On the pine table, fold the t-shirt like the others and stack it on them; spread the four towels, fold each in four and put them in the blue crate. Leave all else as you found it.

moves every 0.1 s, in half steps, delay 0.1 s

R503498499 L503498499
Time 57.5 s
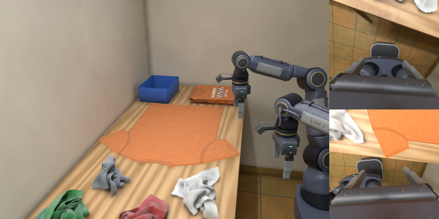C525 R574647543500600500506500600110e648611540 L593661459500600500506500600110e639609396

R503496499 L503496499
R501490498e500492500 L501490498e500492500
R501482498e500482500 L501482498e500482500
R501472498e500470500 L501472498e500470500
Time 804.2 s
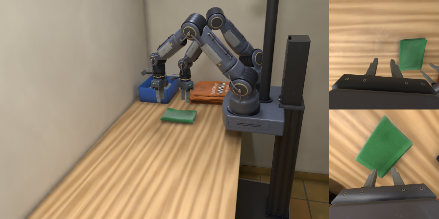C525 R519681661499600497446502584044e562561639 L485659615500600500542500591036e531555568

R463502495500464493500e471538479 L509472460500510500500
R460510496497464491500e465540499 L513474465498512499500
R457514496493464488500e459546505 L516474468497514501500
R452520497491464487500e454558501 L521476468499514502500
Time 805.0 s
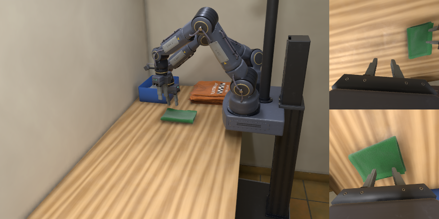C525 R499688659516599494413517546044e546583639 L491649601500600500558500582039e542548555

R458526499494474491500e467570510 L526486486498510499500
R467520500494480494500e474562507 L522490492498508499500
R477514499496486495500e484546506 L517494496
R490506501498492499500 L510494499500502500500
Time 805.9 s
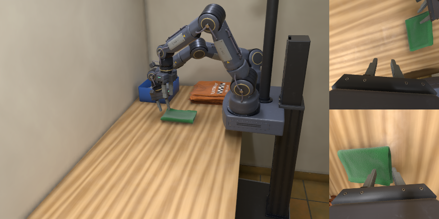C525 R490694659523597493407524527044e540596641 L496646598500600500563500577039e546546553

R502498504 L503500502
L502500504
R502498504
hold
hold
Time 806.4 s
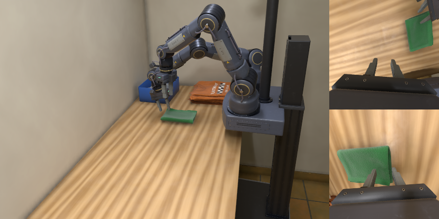C525 R490694659523597493407524527044e540596642 L496647598500600500563500577039e545546553

R502502501500500500503
R501508503
R501514503
R499518502501500503504
R500520500
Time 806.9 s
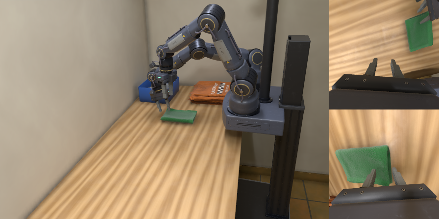C525 R490696660523597493407524527048e539598642 L496647598500600500563500577039e545546553

R502522501
R501524503
R501524503 L503498502
R502522501
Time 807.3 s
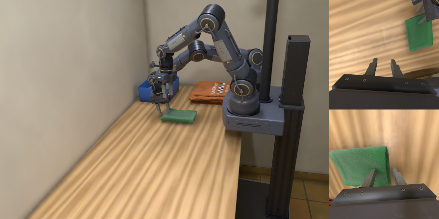C525 R489701660522597494407523527048e538601642 L496647598500600500563500577039e545546553

R502516501
R503514499
R502510501
hold
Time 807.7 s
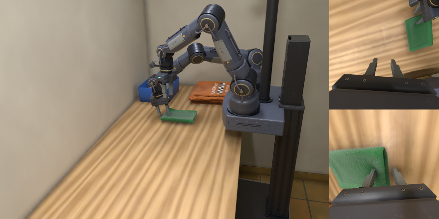C525 R489704660522597494407523527048e538603642 L496646598500600500563500577039e545546553

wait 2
R503506499500500500497
hold
R504506500500500500493
R506506499499500497500
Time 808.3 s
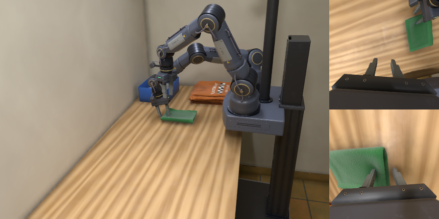C525 R489704660522597494406523527048e538603642 L496647598500600500563500577039e545546553

R507506500499500494489
R510504499497500493500
R510504499499500494494
R511504498499500494500
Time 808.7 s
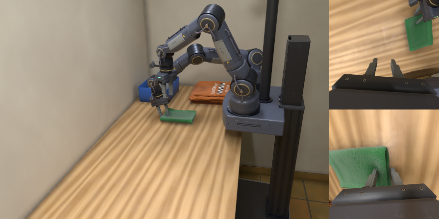C525 R490704660525596493407526527032e537605643 L496647598500600500563500578039e545546553

R510504499497500493496
R510504499498500492500
R510504499498500492495
R510504499497500491500
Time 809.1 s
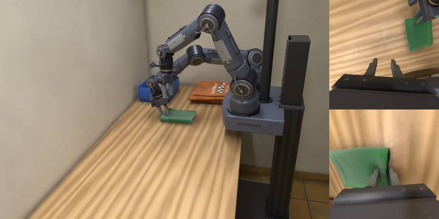C525 R491704659530595492409532526024e537607645 L496647598500600500563500577039e545546553

R509504501497500491496
R510504499496500488500
R510504499497502486495
R510504499497502486500
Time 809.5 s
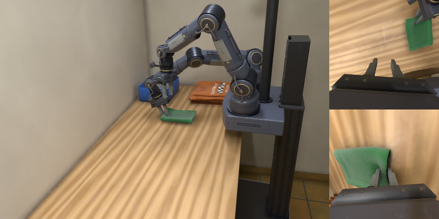C525 R492704659538592489412540526018e535611648 L496647598500600500563500577039e545546553

R510504499497500491491
R510502499499500494491
R510502499499500497494
R508504498500500500494
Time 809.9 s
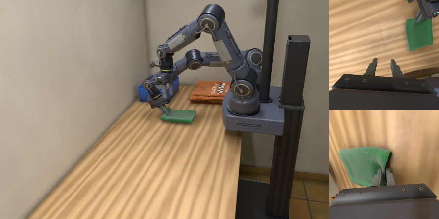C525 R493704659542590488414544525009e535614649 L496647598500600500563500577039e545546553

R508504498500500500495
R507504500500500500495
hold
hold
R506496502501500503500
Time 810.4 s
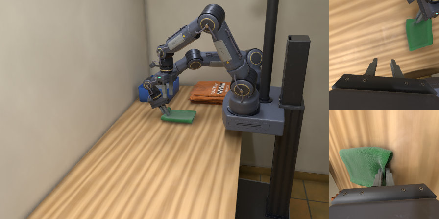C525 R493704659542590488414544525009e535613649 L496647598500600500563500577039e545546553

R507488500502500508500
R508478498504500512500
R508470498505500515500
R511462498505500515500
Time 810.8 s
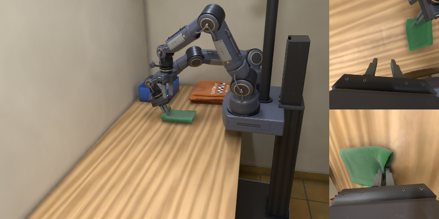C525 R494700658535593490411536526008e537604644 L496647598500600500563500578039e545546553

R513458499504500517500
R514456497505500518500
R517458496506500516500
R517462496506500513500
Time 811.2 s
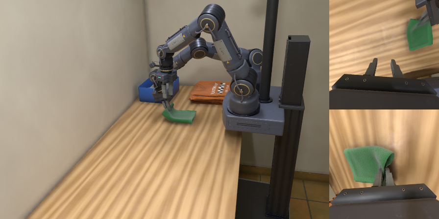C525 R496693658525597493407526527008e543591637 L496646598500600500563500577039e545546553

R514468497504500512500e522456488
R510476499501500510500
R508484498500500507500
hold
